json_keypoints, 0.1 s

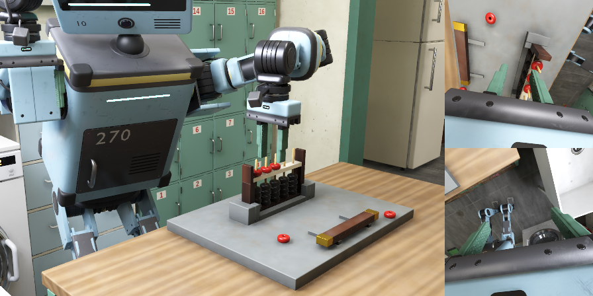R 314 -296 300, 0 0 -100, 0 -100 0, 110. L 513 153 178, 0 0 -100, -98 -21 0, 40. Base. Camera 1325 -510 476, -81 53 -26, 55 84 1
{"right": {"points": [313.9, -296.3, 420.0, 314.0, -231.4, 299.9, 314.0, -361.4, 300.0]}, "left": {"points": [513.1, 153.1, 297.7, 483.2, 146.4, 177.8, 542.3, 159.1, 177.6]}, "base": [0.0, 0.0, 0.000]}

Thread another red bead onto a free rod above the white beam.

{"right": {"points": [314.3, -296.3, 419.9, 314.4, -231.4, 299.8, 314.4, -361.4, 299.9]}, "left": {"points": [548.4, 138.1, 268.7, 518.8, 131.4, 148.7, 577.9, 144.1, 148.6]}, "base": [-0.1, 0.2, 0.000]}
